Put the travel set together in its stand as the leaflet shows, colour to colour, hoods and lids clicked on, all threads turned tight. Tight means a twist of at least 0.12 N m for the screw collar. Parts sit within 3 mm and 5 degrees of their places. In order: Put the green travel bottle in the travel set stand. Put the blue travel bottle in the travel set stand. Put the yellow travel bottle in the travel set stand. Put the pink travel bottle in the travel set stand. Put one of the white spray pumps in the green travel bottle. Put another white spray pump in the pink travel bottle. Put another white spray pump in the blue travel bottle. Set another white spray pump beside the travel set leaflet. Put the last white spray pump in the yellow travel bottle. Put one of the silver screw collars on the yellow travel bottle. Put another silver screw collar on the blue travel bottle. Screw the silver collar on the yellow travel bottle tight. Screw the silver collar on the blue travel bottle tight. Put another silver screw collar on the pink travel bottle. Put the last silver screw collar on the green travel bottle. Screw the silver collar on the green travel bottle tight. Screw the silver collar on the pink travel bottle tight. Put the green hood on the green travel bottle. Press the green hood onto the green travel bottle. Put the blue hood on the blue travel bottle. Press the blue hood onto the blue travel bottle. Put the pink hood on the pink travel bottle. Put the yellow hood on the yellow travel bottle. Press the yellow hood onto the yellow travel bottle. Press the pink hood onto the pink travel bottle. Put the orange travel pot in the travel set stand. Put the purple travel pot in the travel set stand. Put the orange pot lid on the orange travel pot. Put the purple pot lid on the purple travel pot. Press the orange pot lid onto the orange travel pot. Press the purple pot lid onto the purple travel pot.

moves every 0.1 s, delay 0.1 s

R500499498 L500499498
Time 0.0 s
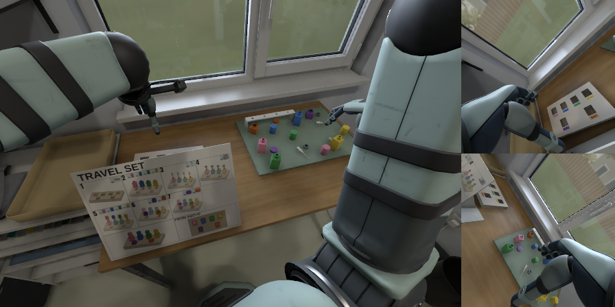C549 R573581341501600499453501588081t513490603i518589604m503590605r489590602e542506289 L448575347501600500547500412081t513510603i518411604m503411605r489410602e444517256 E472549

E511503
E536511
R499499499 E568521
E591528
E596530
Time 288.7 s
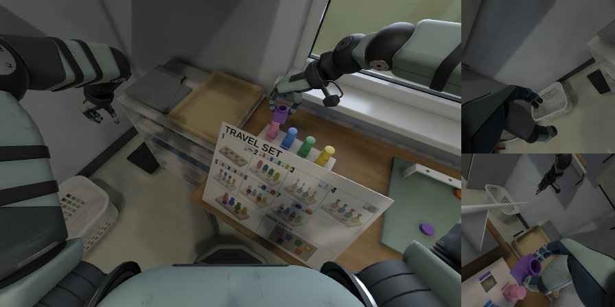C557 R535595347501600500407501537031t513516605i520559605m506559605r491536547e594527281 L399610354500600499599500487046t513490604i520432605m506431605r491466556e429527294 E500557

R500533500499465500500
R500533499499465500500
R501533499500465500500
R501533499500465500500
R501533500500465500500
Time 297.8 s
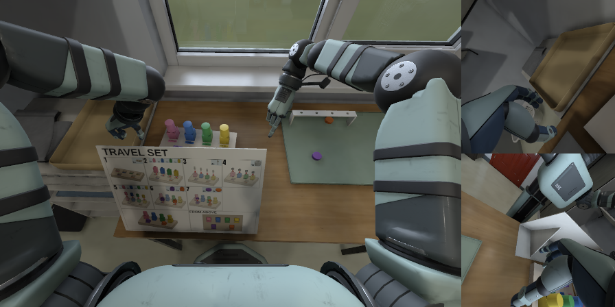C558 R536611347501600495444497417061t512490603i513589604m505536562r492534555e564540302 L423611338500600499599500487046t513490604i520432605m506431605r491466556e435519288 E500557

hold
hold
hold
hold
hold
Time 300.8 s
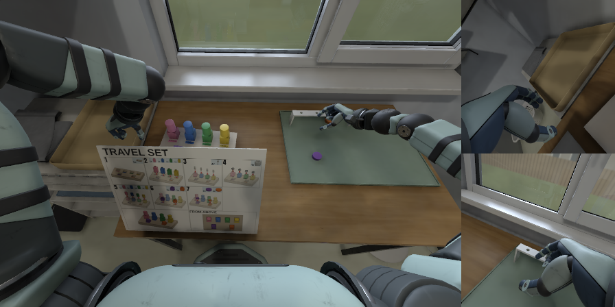C558 R584628368445582517513489598032t512509605i513569605m505537562r492534556e618567270 L423611338500600499599500487046t513490604i520432605m506431605r491466556e435519288 E500557

R519507506505533508500
R519507506505533507500
R519507506505533507500
R519508506504533507500
R518508506504533507500e493509514
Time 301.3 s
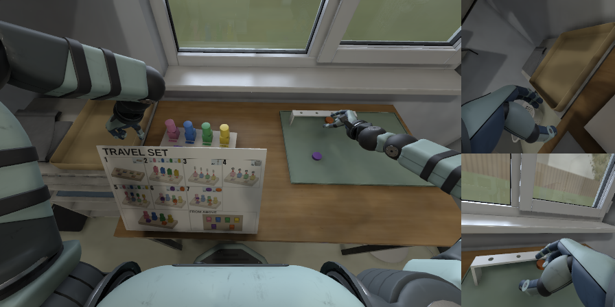C558 R595632373456572554568487573032t512509605i513569605m505537562r492534556e620571266 L423611338500600499599500487046t513490604i520432605m506431605r491466556e435519289 E500557

R518507507505533507500
R519508506505533507500
R518507507505533507500
R516507508504533507500
R514509508504530507500
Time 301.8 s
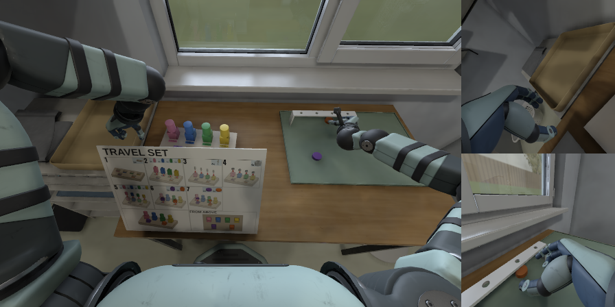C558 R605637377486563577598495521032t512509605i513569605m505537562r492534556e615576276 L423611338500600499599500487046t513490604i520432605m506431605r491466556e435519289 E500557

R509515507503519505500
R505519506501508502500
R502513504
hold
hold
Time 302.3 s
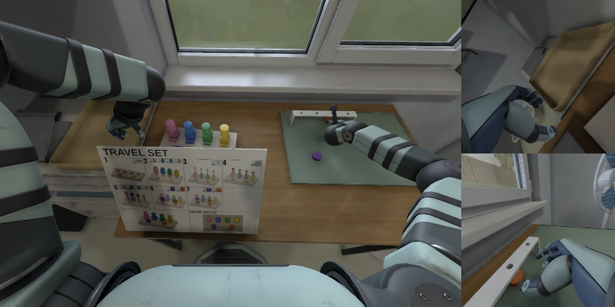C558 R610644381501560580600501498032t512509605i513569605m505537562r492534556e606582285 L423611338500600499599500487046t513490604i520432605m506431605r491466556e435519288 E500557

hold
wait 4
R498498499
hold
hold
hold
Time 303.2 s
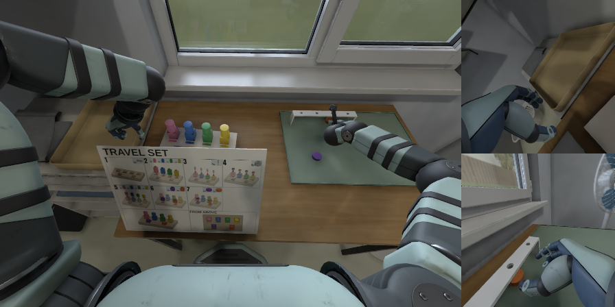C558 R609644381501560580600500498032t512509605i513569605m505537562r492534556e606582285 L423611338500600499599500487046t513490604i520432605m506431605r491466556e435519288 E500557

R498511502
R498522507
R498524513500500499500
R499517518t500502500i500499500
R499510521t500505500i500495500
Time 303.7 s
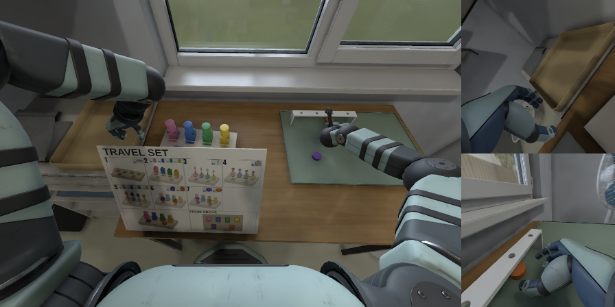C558 R609651384501560580600500498032t512509605i513569605m505537562r492534556e602586289 L423611338500600499599500487046t513490604i520432605m506431605r491466556e435519288 E500557

R500504520
R500500512t500505500i500495500
Rt500504500i500495500
R499499499t500504500i500495500
Rt500504500i500495500
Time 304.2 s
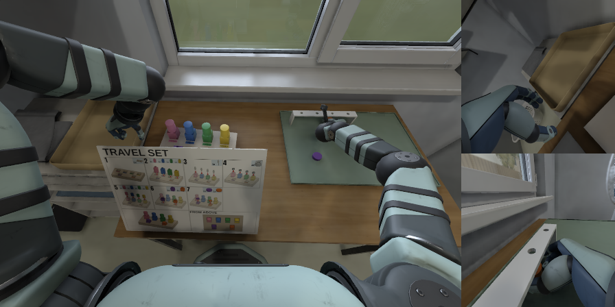C558 R609655392502560580600500498023t513515605i513563606m505537562r492534556e594589294 L423611337500600499599500487046t513490604i520432605m506431605r491466556e435519288 E500557

Rt500504500
Rt500503499i500496499r500500499
R500499498t500507498i500492498m500500497r500500498
R499498492t500506499r500500497
R497496484t500507499
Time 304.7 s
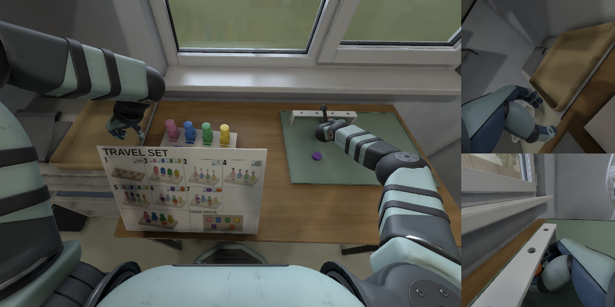C558 R609655392502560580600500498019t513517604i513560605m505537561r492534555e594589295 L423611338500600499599500487046t513490604i520432605m506431605r491466556e435519288 E500557

R495497476t500506499i501494499m500500497r500500498e519498486
R495498471t500505500i501496500r500500498
R495500469
R494499471t500504500i500497500
R494501475t500501500i500498500r500500501
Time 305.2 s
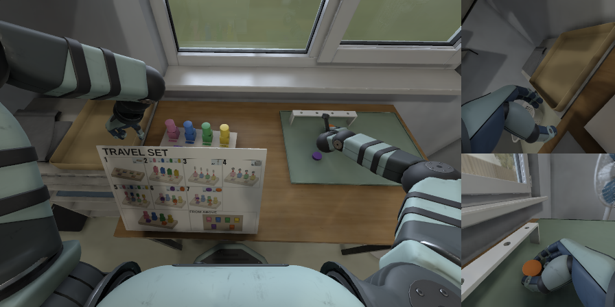C558 R607654379502560580600500498020t512517605i513560606m505537557r492534551e603587287 L423610338500600499599500487046t513490604i520432605m506431605r491466556e435519288 E500557

R496501481t500499499i500500499m500500501
R498501489
R499500495t500499500i500501500
Rt500499500i500501500
Rt499496500i500503500
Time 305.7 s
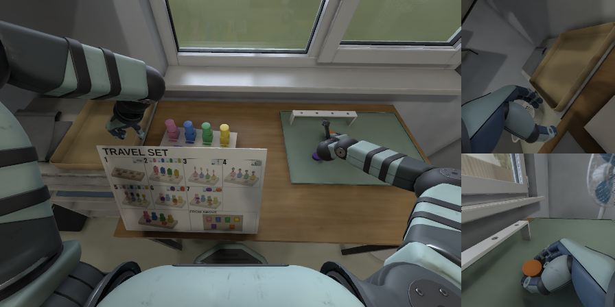C558 R606654372502560580600500498022t513515604i513562605m505537558r492534552e608586283 L423610338500600499599500487046t513490604i520432605m506431605r491466556e435519288 E500557

Rt499494500i500507500m500500501r500500501
Rt499493500i500506500m500500503r500500502
Rt499494500m500500503 L501500499500501500500t500501500i500499500m500499500
Rt499495500i500501500m500500503r500500502 L513500500500509500500
R499497499r500500502 L527499502500518500500
R499486499 L540499503500525500500
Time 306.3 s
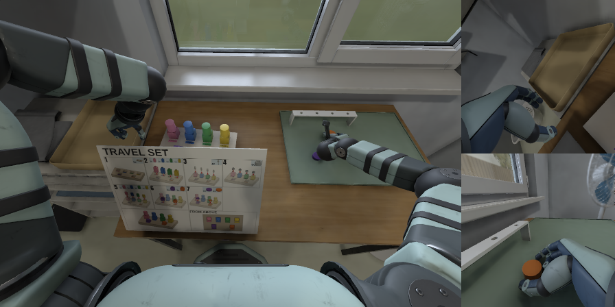C558 R606654372502560580600500498031t513508604i513568605m505537562r492533555e608586283 L427611338500600499598500479047t513491604i520431605m506431605r491466556e437517287 E500557

R498473499500499500500i500502500 L547499503500530500500
R491465496498493499500t500502500 L550500503500532499500
R482465492496485497500 L550499503501532499500
R471467488493477494500 L549500503500532499500
R464471486492472493500 L548500503500531500500
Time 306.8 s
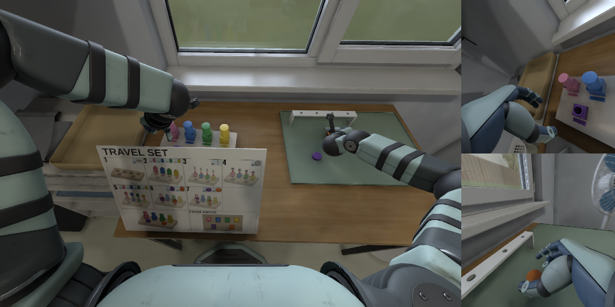C558 R600640370492563577599497513033t513508604i513570605m505537562r492533556e614577277 L452610340499600499573500431048t513491604i520431605m506431605r491466556e445514285 E500557

R461474486492469493500 L540499503500526499500
R461474486492468493500e513487479 L530499502500520499500
R460473486491468493500e510489484 L516499501500511499500
R460473487491469492500 L505500500
R460473488491469492500
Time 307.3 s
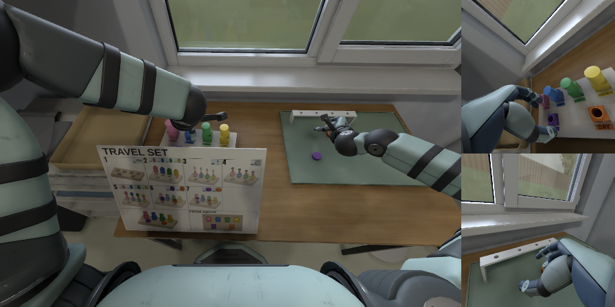C557 R582628363466575556580491560032t513509604i513570605m505537562r492533556e619571268 L468610342499600499544500410048t513491604i520431605m506431605r491466556e447514284 E500557

R459474487491468493500 L498500499501500500500
R459473487491468493500
R461474487492469493500 L499499499500500500500
R465477489493473494500
R472482491494479495500
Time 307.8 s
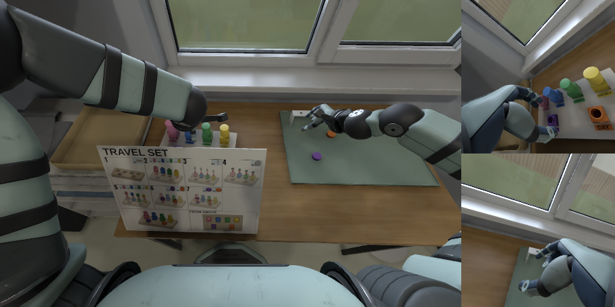C557 R561615356455587521534495594032t513509604i513570605m505537562r492533556e618564270 L468611342499600500544500410048t513491604i520431605m506431605r491466556e448514284 E500557

R483489494496488497500
hold
hold
hold
hold
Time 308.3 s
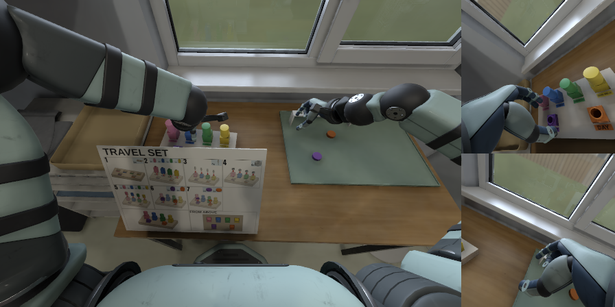C558 R554611353457590506514500599032t513509604i513570605m505537562r492533556e616560273 L468611342499600500544500410048t513491604i520431605m506431605r491466556e448514284 E500557

L498500499
R498500500 L497500499
L497500499
hold
hold
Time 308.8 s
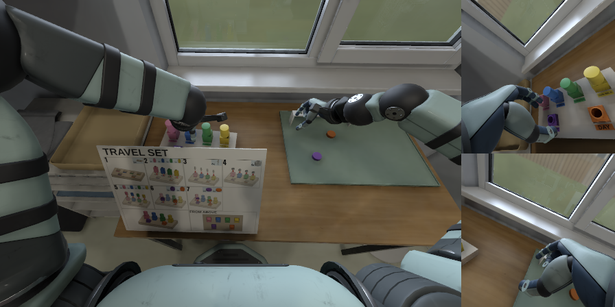C558 R554611353457590506514500599032t513509604i513570605m505537562r492533556e616560273 L468611342499600500544500410048t513491604i520431605m506431605r491466556e447514284 E500557

hold
Ri500501500m500500501
Rt500496501i502506501m500501510
Rt500489501i504511501m499510528
Rt500484499i506516499m499535539
Rt500485498i505511499m500546532
Ri504508498m501542515
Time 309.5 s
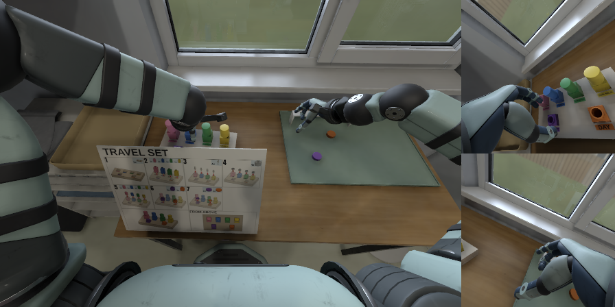C558 R554611353457590506515500599061t513496605i517584606m504555598r492533556e616560273 L468611342499600500544500410048t513491604i520431605m506431605r491466556e447514284 E500557

Rm501524502
Rm501511499
hold
B500498500
B500490500
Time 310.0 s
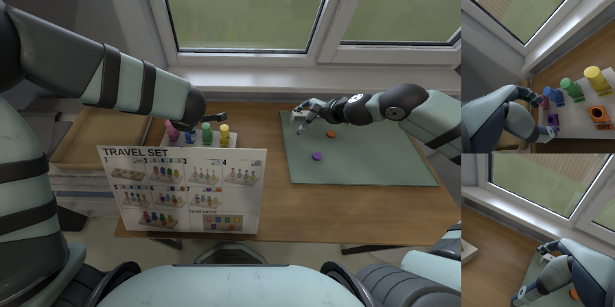C558 R554611353457590506515500599081t513489603i520586605m505589605r492533556e616560273 L468611342499600500544500410048t513491604i520431605m506431605r491466556e447514284 E500557

B500480500
B500469499
B500459498
B499451498
B499445499
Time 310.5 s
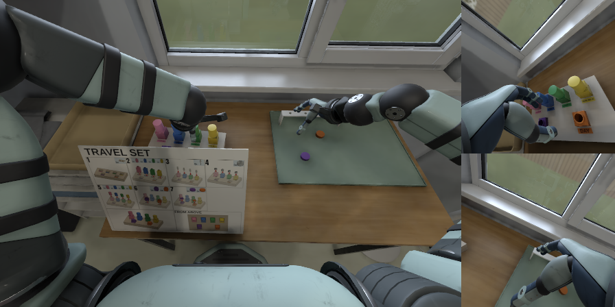C558 R554611353457590506515500599081t513489603i520586605m505590605r492533556e614560273 L468611342500600500544500410048t513491604i520431605m506431605r491466556e446514284 E500557

B499441499
B500439499
B500439498
B500441498
B499445499
